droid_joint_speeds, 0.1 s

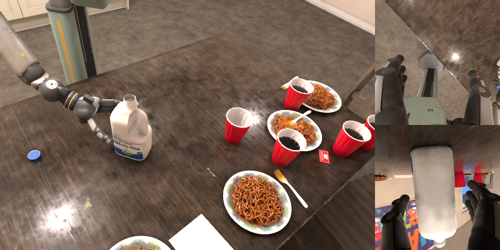R joints 73 129 -125 111 26 13 -10, 327 -666 100, 93 -13 -35, 14 99 1, 119, tips 0 -69 145, 23 67 147, 0 67 147, -23 67 147. L joints 156 -11 -130 74 -54 76 -93, 480 -75 422, 0 0 -100, 0 -100 0, 126, tips 0 76 145, 23 -74 147, 0 -74 147, -23 -74 147. Torso joints 630. Camera 565 -1267 805, -1 68 -73, 99 13 10

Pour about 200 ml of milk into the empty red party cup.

[0.11, -0.28, -0.02, -0.15, 0.01, -0.14, 0.00, 0.11, 0.000, 0.085, 0.021, 0.000, -0.064, 0.011, 0.000, -0.064, 0.011, 0.000, -0.064, 0.011, 0.00, 0.01, 0.01, 0.01, 0.00, 0.00, 0.00, 0.00, 0.000, 0.000, 0.000, 0.000, 0.000, 0.000, 0.000, 0.000, 0.000, 0.000, 0.000, 0.000, 0.000]
